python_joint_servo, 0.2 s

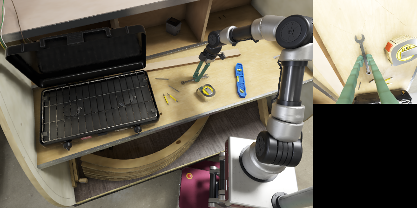R joints 90 40 38 103 -11 43 -78, 338 -423 20, 23 13 -97, -47 88 1, 9. Torso joints 314. Camera 428 343 951, 9 -52 -85, -99 -16 -1
arm.servo_j([1.562, 0.700, 0.670, 1.803, -0.198, 0.748, -1.369])
arm.gripper.move(0.009)
torso.move(0.314)

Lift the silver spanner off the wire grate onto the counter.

arm.servo_j([1.556, 0.704, 0.666, 1.802, -0.201, 0.744, -1.365])
arm.gripper.move(0.030)
